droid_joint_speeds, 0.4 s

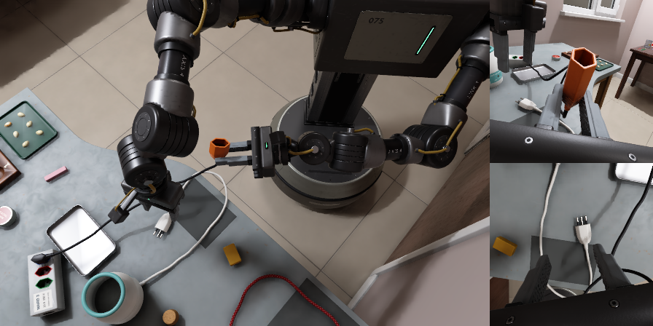R joints -47 144 24 68 -61 41 -47, 601 -529 151, 12 -2 -99, -30 -95 -1, 56. L joints 66 -23 -65 69 -26 -12 53, 468 -409 173, 11 -99 -12, -99 -10 -9, 22. Torso joints 552. Camera 829 -332 925, -42 -3 -91, -7 100 1

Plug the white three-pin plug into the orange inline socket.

[-0.16, 0.02, 0.03, -0.13, 0.11, -0.08, 0.07, 0.49, -0.04, 0.02, -0.06, 0.03, 0.05, 0.03, 0.49, 1.00, 0.003]
